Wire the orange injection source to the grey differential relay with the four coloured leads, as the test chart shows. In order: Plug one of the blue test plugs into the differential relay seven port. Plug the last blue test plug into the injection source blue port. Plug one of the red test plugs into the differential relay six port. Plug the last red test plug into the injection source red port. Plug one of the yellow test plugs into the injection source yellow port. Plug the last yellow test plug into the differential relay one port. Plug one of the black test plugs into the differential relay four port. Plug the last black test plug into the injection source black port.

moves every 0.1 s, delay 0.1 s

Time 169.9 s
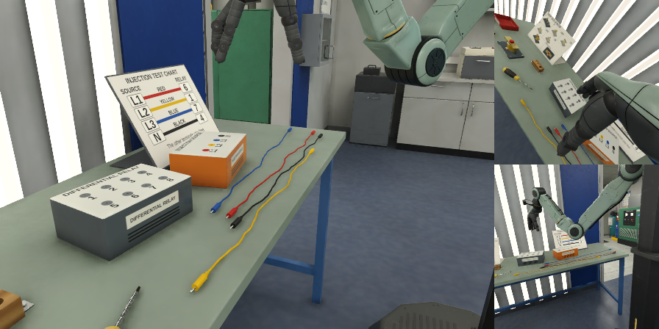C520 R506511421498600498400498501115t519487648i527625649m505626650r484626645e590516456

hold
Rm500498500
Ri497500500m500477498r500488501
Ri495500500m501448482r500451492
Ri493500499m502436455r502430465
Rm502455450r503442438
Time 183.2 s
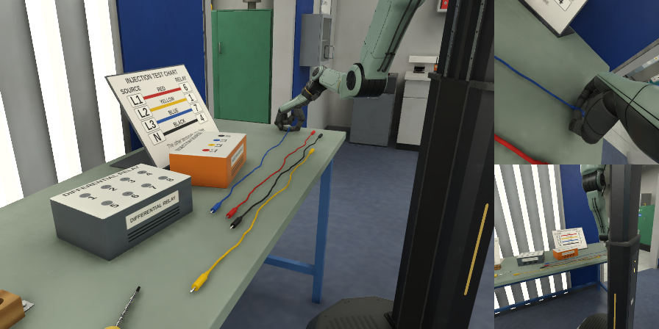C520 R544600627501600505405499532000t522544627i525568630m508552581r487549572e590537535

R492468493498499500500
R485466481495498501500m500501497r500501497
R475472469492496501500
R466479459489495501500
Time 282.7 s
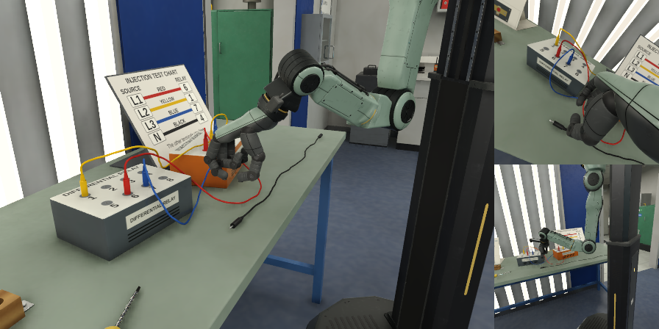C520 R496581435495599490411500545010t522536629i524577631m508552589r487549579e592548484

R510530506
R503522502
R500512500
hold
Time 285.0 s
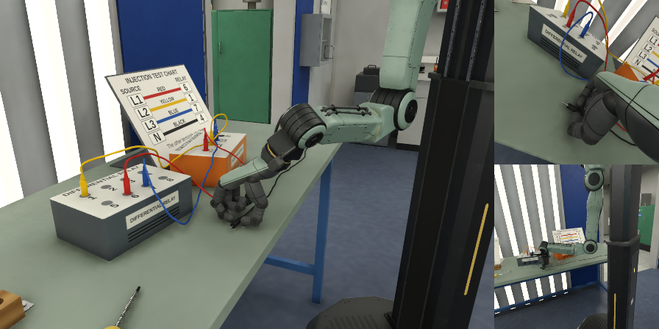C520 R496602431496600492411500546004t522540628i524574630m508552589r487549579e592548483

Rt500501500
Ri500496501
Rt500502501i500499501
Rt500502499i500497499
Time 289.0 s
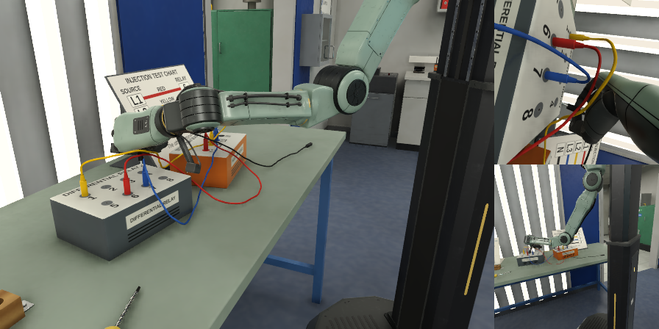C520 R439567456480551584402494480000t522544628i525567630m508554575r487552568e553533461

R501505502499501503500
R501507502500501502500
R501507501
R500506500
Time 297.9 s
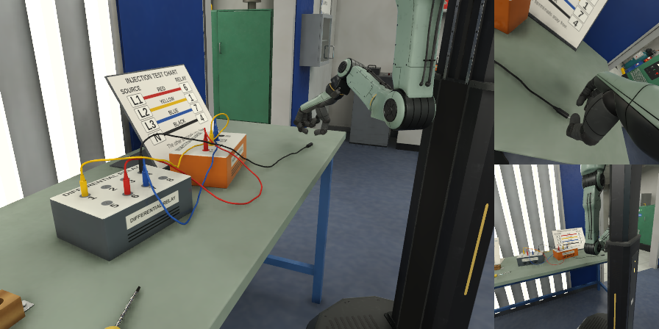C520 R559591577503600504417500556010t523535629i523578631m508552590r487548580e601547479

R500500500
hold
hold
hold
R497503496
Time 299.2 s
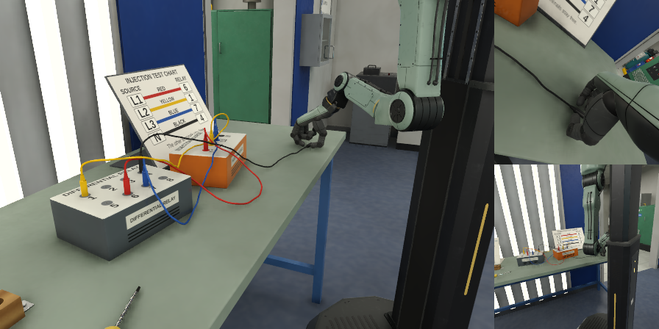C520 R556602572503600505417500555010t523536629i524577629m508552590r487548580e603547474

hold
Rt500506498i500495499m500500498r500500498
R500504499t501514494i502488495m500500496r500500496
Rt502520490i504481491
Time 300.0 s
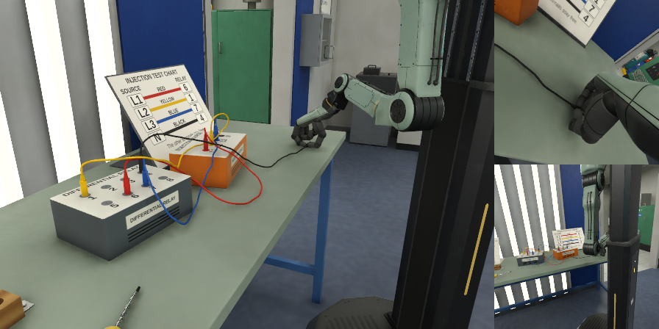C520 R556602572503600505417500555000t523546625i525570628m508552583r487548573e603547474

Rm500500496r500501497
Rt502515492i503483491r500501497
Ri502483490m500500497r500501497
hold
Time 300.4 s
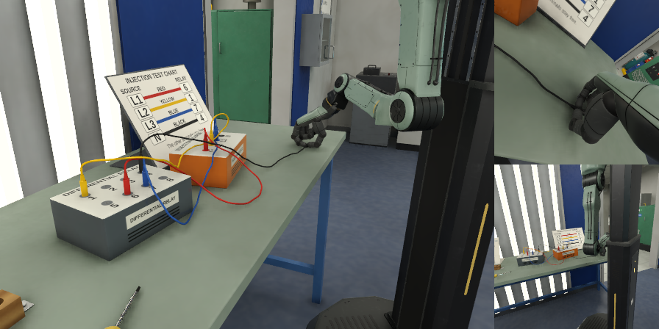C520 R556602572503600505417500555000t522545626i525569628m508552578r487550570e603547474

Rm500501498r500501498
hold
Rm500501499r499502499
hold
R501496500
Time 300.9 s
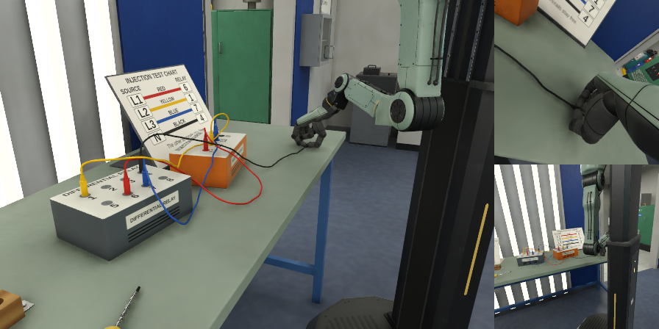C520 R556602572503600505417500555000t522545626i525569628m508554576r486552567e603547474

R500483500500500500500
R495471499499499501500
R486464495496498503500
R472466490491497506500
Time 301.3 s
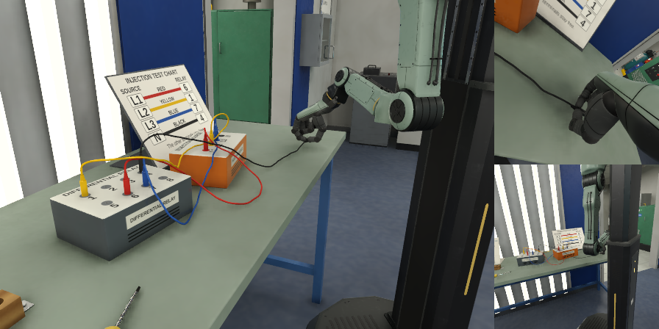C520 R554593572501600504416499555000t522545626i525569629m508554576r486552567e603547475

R458472485486495508500
R448479481482494510500
R444483479481493510500
R443484478481493510500
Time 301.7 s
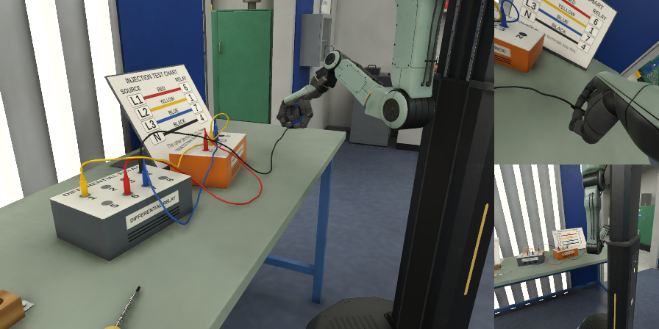C520 R534581563490598482412500548000t522545626i525569629m508554576r486552567e599548488

R443484477480494510500
R443485476480494509500
R443485476481494508500
R443484475481494508500
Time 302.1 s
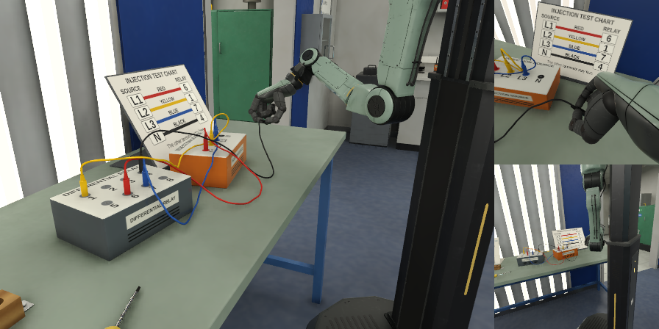C520 R509574551482587454408502539000t522545626i524569629m508554576r486552567e591547501

R444484474481495507500
R445484473481495506500
R447484473482496506500t503515492i504482488
R452486475483497505500
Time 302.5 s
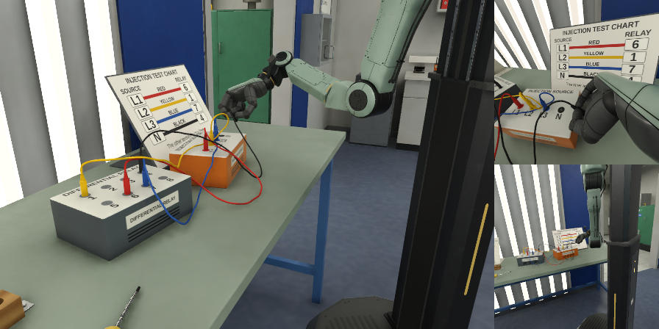C520 R484567538481568430405504529000t522545626i524569629m508554576r486552567e580544510

R459488478486498503500
R468491482489499502500
R476493487492500502500
R485496491495500502500
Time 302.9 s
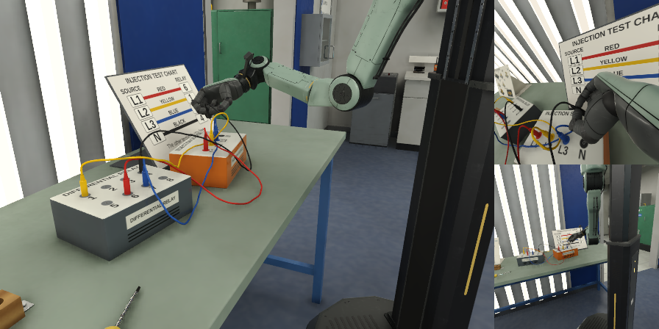C520 R468561528482553417403506524000t522545626i525569629m508554576r486552567e572541514

hold
hold
hold
R500499500
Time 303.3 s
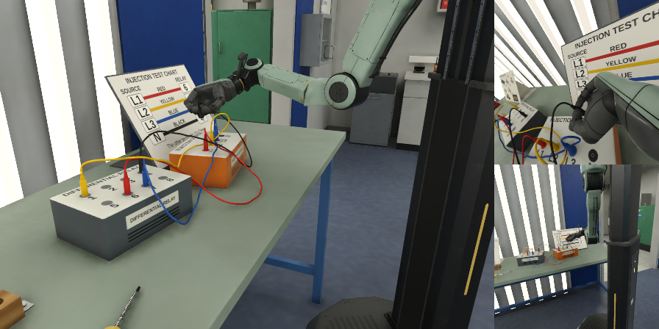C520 R466561527482550415403506524000t522545626i525569629m508554576r486552567e571541514

hold
hold
hold
R506501499
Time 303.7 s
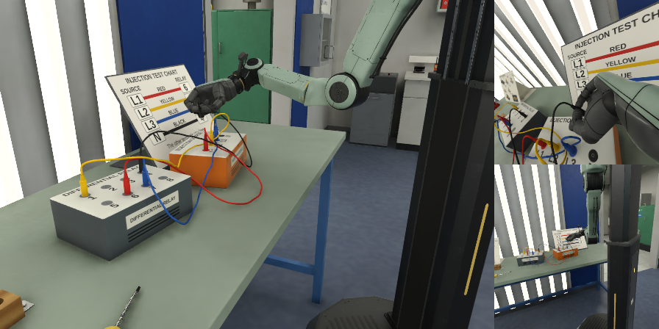C520 R466560526482550415403506524000t522545626i525569629m508554576r486552567e571541514

R513502497
R519502495
R522502494t503515493
R524504494
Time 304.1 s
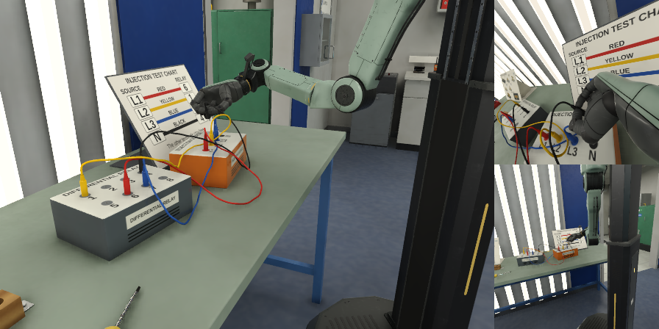C520 R473561525481550416403505525000t522545626i525569629m508554576r486552567e577543510

R524507495499500499500
R516512497
R506515499
R501515500
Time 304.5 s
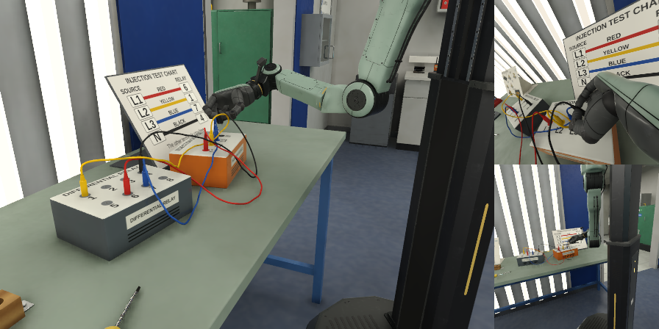C520 R480566523481550415403506525000t523545626i525569629m508554576r486552567e582545506

R499511500
R500506500t503519490i504481489
hold
R500500499
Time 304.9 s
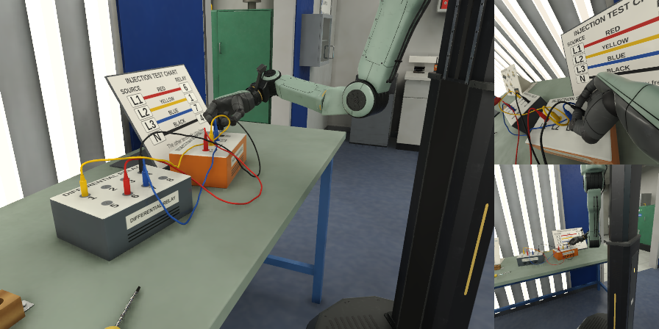C520 R480569524482550415403506525000t522545626i524569629m508554576r486552567e582545506

hold
hold
hold
Rt503520489i504480488
R500502498
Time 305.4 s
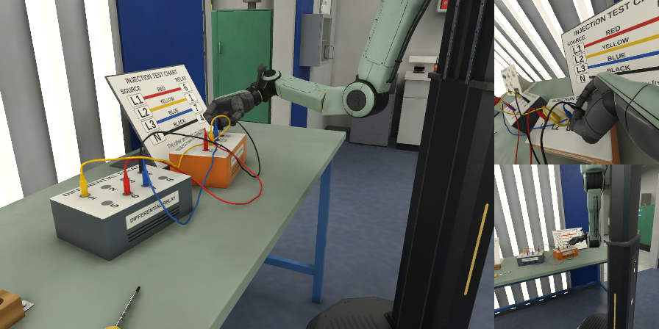C520 R480569523482550415403507525000t522545627i524569630m508554576r486552567e582545506

R498506495501499501500
R498508495501499502500
R498506497
R499504499
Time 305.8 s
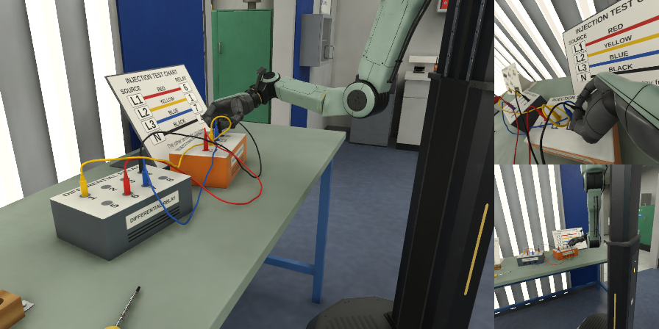C520 R480572522481550415403505524000t522546627i525569630m508554576r486552567e582545506

R500504501
R501504502
R501505503
R501505504
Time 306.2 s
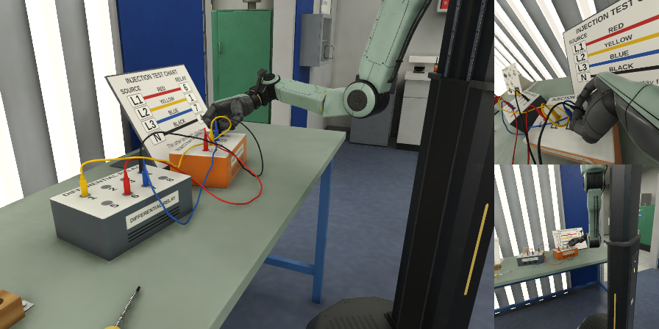C520 R480572522481550416403504524000t522546627i525569630m508554576r486552567e582545506

R501504506
R502504508
R502503507501500499500
R502504507503500498500
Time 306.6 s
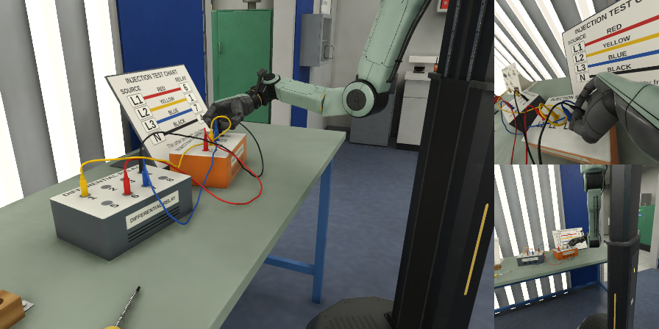C520 R480572524481551416403504524000t523546627i525569630m508554576r486552567e581545507

R502504509505500498500
R502503510508501497500
R503504512511501496500
R503504510511501497500i503479486
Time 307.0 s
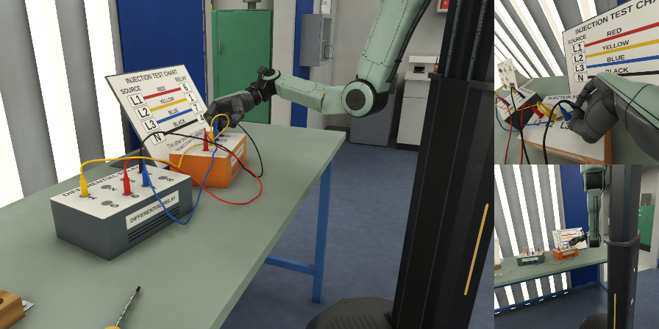C520 R481571526483559421403504524000t523545627i526570631m508554576r486552567e581545507

R501504506508500498500
R499502501505500498500
R499502499
hold
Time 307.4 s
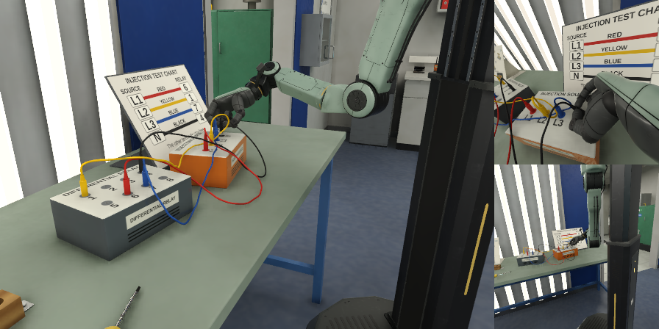C520 R481573528484568429403504525000t522546627i525569631m508554576r486552567e582545505

hold
hold
R500500500
R500498500
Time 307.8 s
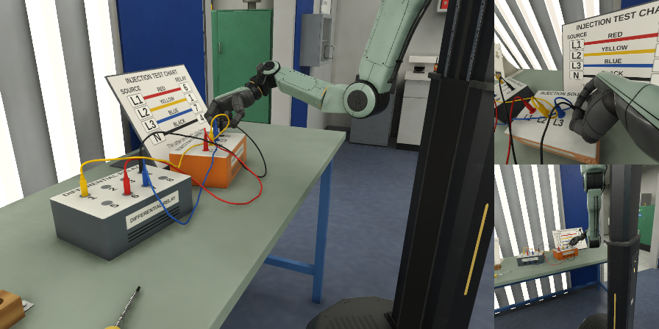C520 R481573528484568429403504525000t522546627i525569631m508554576r486552567e582545505

R500494500
R500491500
R500494498498499501500
R500498496495499501500
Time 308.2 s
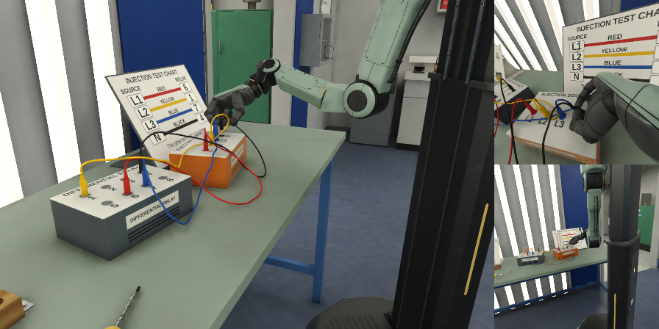C520 R481570528484568428403504525000t522546627i525569631m508554576r486552567e582545506

R500501495492500502500
R499501494490500502500
R500501493490500502500
R500500493491501502500
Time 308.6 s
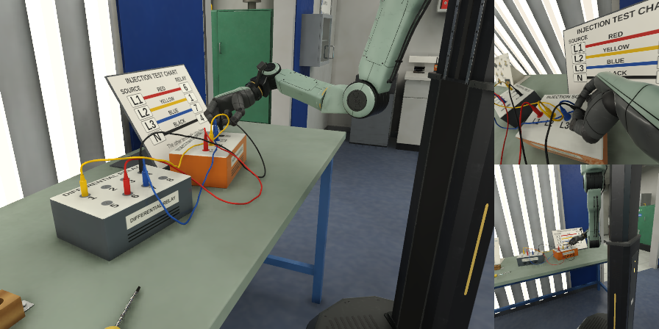C520 R481570525483558420403505524000t522546627i525569631m508554576r486552567e582545506

R500501495493501502500
R500500496495500501500
hold
hold
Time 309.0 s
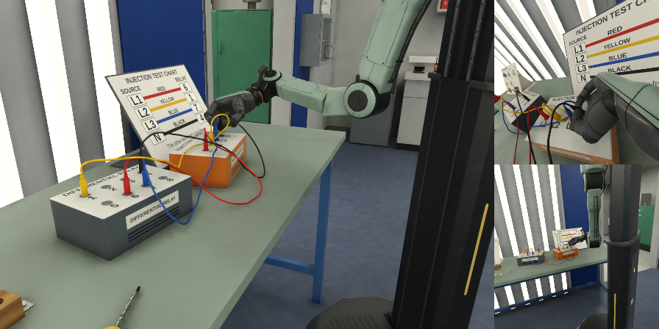C520 R481570522482550415403505524000t522546627i525569631m508554576r486552567e582545506

hold
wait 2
R499504498
R497507497501501499500
R497506498
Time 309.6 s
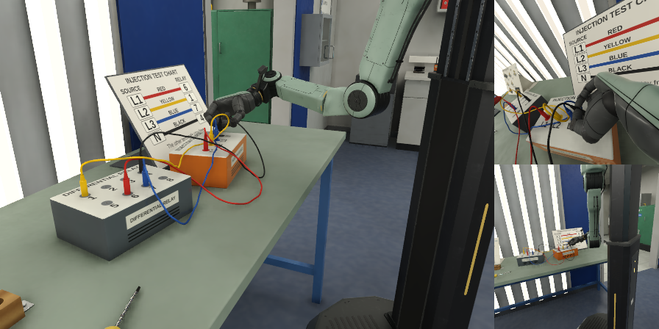C520 R480571522482550415403505524000t522546627i525569631m508554576r486552567e582545505

R498505499500501499500
R499505500
R500506502
R501506503
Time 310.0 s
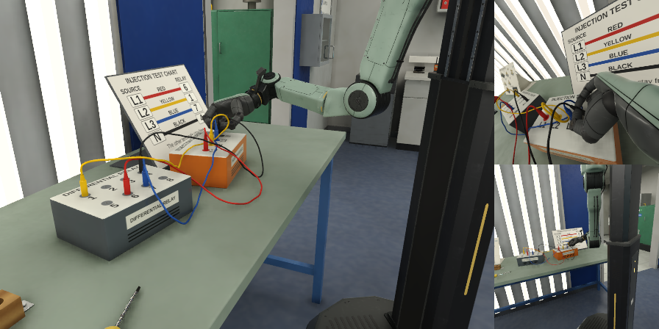C520 R480572522481551416403506525000t522546627i525569630m508554576r486552567e582545505

R501506504
R501506505
R502506507
R502506508501500499500
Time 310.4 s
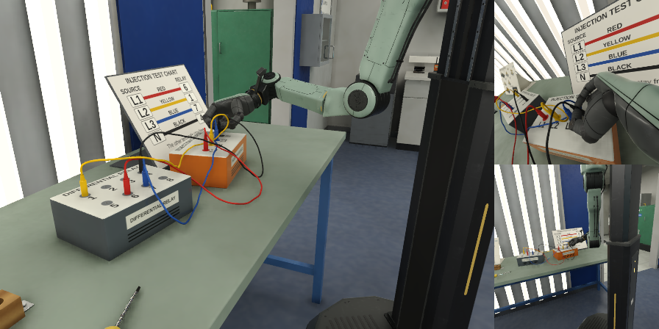C520 R480572523481551416403505525000t523546627i526569630m508554576r486552567e582545506

R502506509502500498500
R502506510504500498500
R503506511506501498500
R503505511509501497500
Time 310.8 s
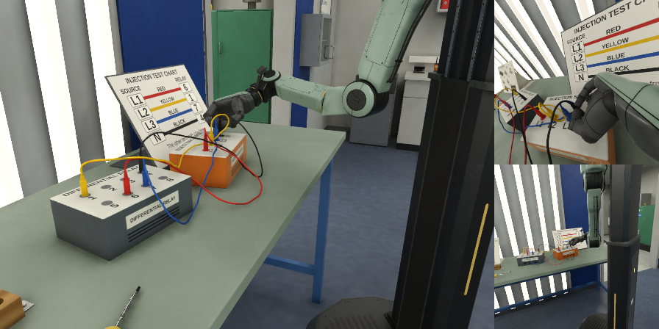C520 R480571525482555419403505525000t523545627i526570631m508554576r486552567e582545506

R503505510511500496500
R501505505510500496500
R501506502507500497500
R501506501
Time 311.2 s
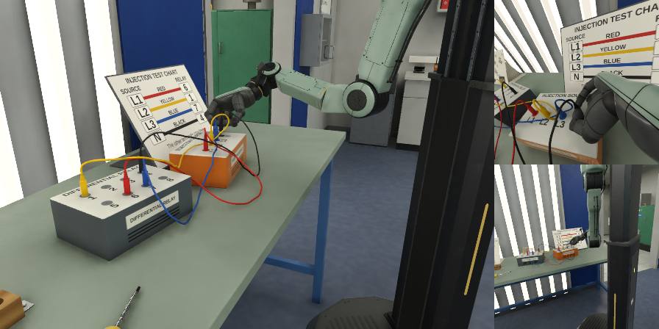C520 R481572528484567427404505526000t522546626i526570631m508554576r486552567e582545506

R501506501501501499500
hold
R500506502
hold
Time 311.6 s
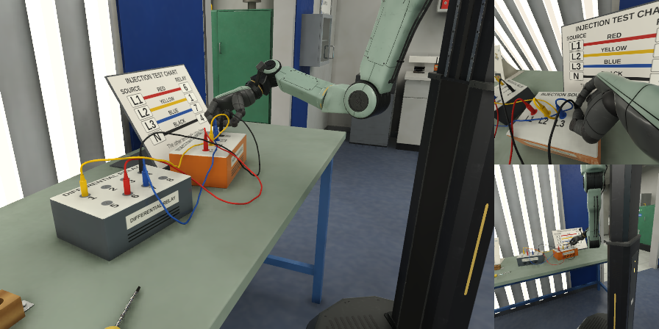C520 R481572527484568428404504526000t522546626i526570631m508554576r486552567e582545505

hold
R501504502
R501502502
R500501502
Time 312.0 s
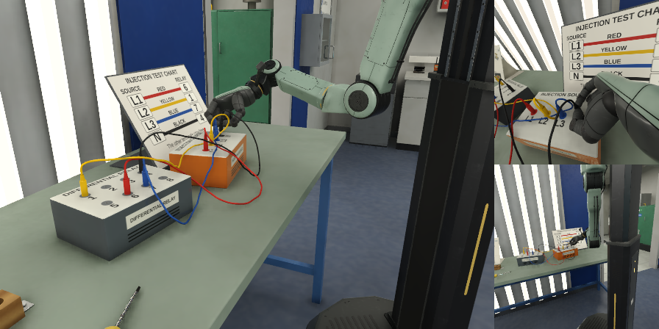C520 R481572527484568428404505526000t521546626i526570631m508554576r486552567e582545505

R500500502
hold
hold
hold
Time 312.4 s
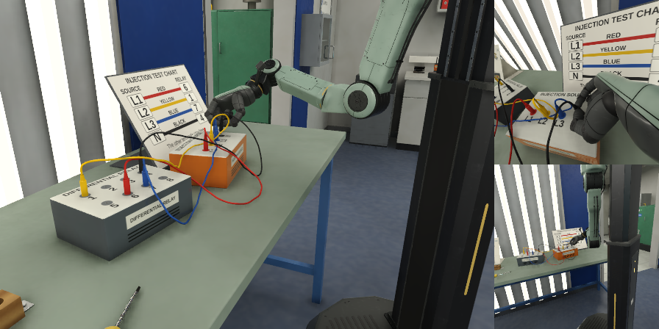C520 R481572528484568428404505527000t520546626i525570631m508554576r486552567e582545505

hold
R500498497
R500497495
R501498492
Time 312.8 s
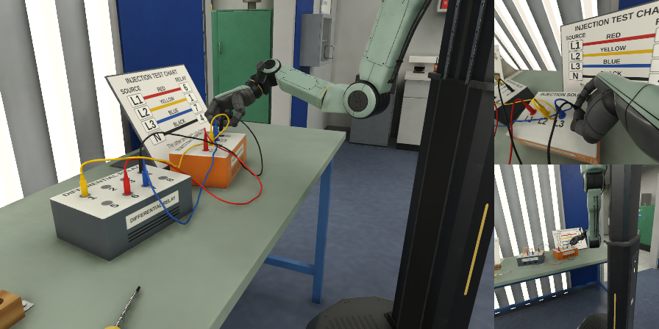C520 R481571527484568429404505527000t520546626i525569631m508554576r486552567e583546505

R501500490
R500501493t507520490i504478486
R500502498
R500503501
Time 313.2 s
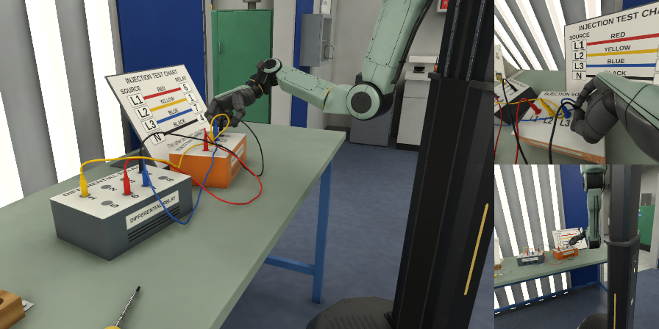C520 R481571524484568429404505527000t520546627i524570631m508554576r486552567e584546503

R500504501
R500503501
R500503502
R500504504
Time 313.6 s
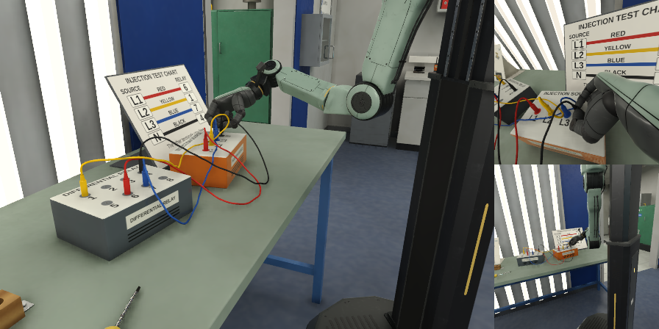C520 R481572524484568428404505526000t521546627i524569631m508554576r486552567e584546503

R500505507
R500506508
R500508507500500499500
R501508506t502521488
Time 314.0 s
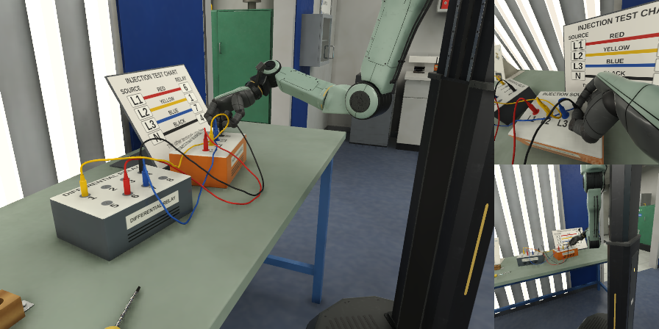C520 R481572526484568428404504526000t524545627i524570631m508554576r486552567e582545505

R503508504
R503508503
hold
hold
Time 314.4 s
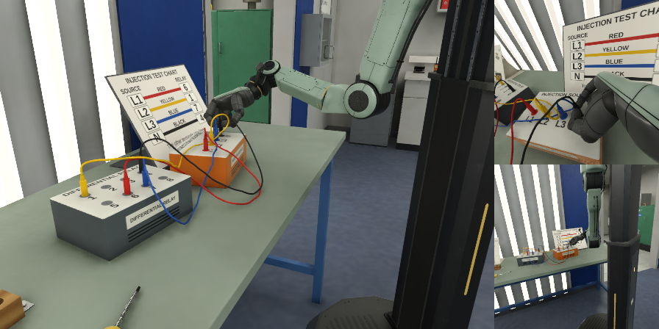C520 R481572527484568428403504526000t525545627i524570631m508554576r486552567e582545505

hold
hold
hold
R502505502
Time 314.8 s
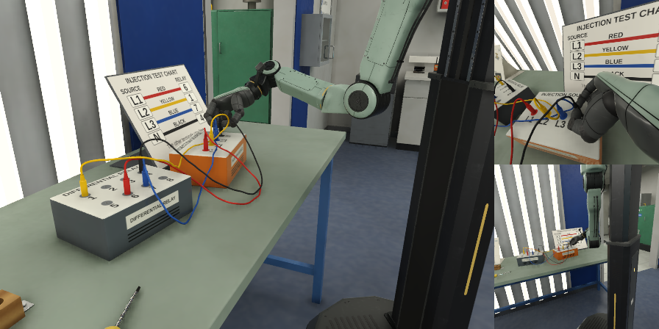C520 R481572527484568429404504526000t525545627i524570631m508554576r486552567e582545505

R503503502
R502502502
R502501502
hold
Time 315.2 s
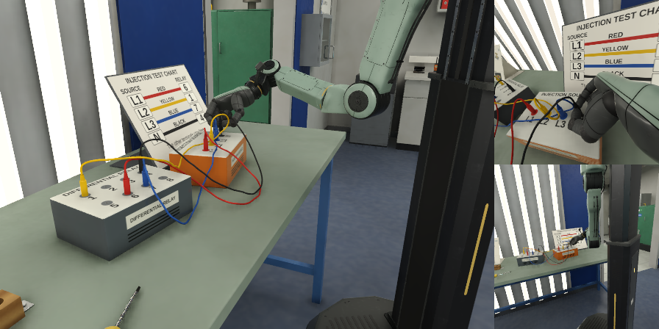C520 R481572527484568428404505526000t524545627i524570631m508554576r486552567e582546505

hold
hold
R501500501
R500499500500500500500
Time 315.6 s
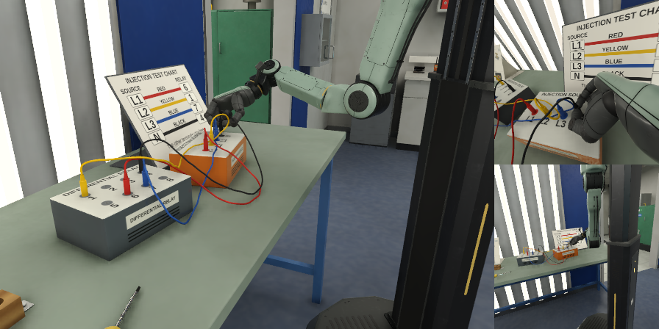C520 R481572527484568428404505526000t524545628i524570631m508554576r486552567e582546505

R500499501498500501500
R500498501495500502500
R501499501494500502500
R501500501494500502500
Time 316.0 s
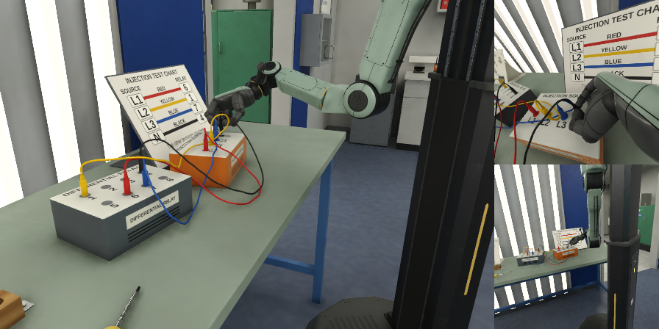C520 R481571527483563424403504526000t522545628i524569631m508554576r486552567e582545506

R500500502495500502500
R500500502497500502500
hold
hold
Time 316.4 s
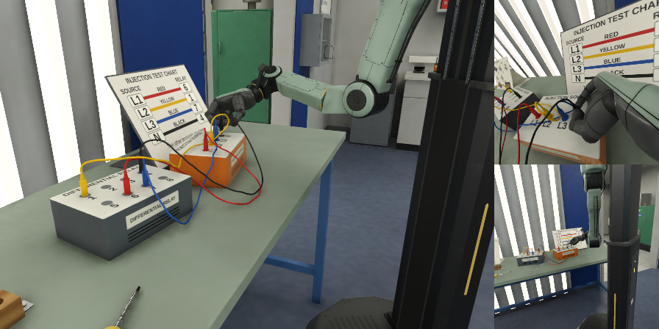C520 R481571527481559421403503525000t522545628i524569631m508554576r486552567e582545506

hold
R500500499498500500500t504521488
R500500499495500500500
R500500499494500501500
R500500499495500501500
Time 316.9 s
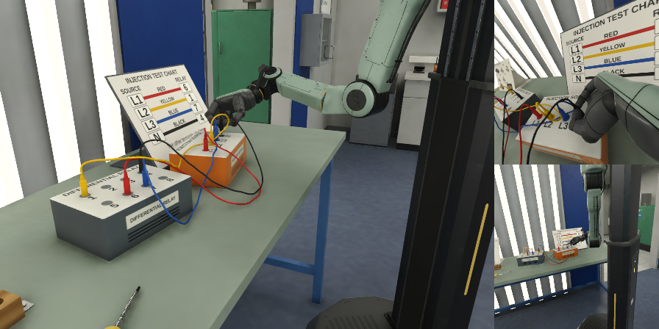C520 R481571527481555419403504525000t523545628i524569631m508554576r486552567e582545507

R500500498496500500500
R500501499
R500501499499500500500
hold
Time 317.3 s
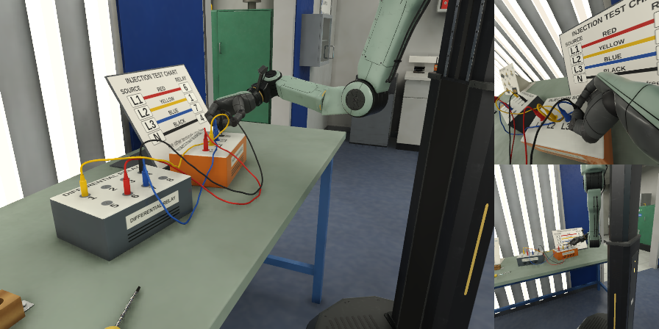C520 R481571526481551416403505525000t523545628i524569631m508554576r486552567e582545507

R500500500
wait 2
R500501500
R500502500
R500503500t505521487i505479486
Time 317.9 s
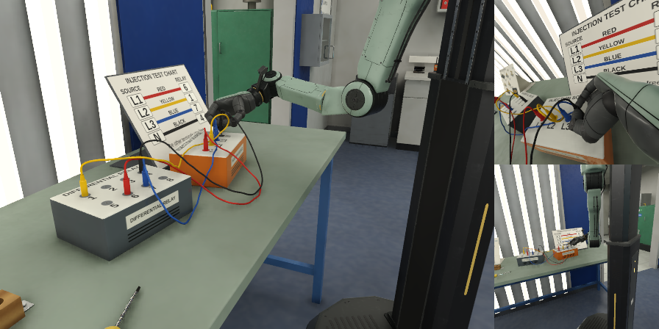C520 R481571526481551416403505525000t523545628i524569631m508554576r486552567e582545507

R500503501
R500502501502500500500
R500502501503500499500
R501502502505500498500
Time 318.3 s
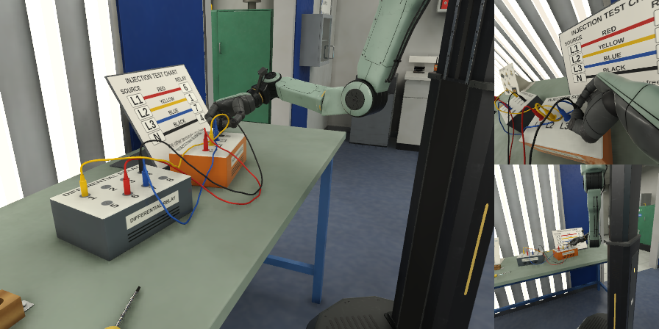C520 R481572526481552417403505525000t524545627i524569631m508554576r486552567e581545507

R501502503507500498500
R501503502508500498500
R501504503509500498500
R502504503508501498500
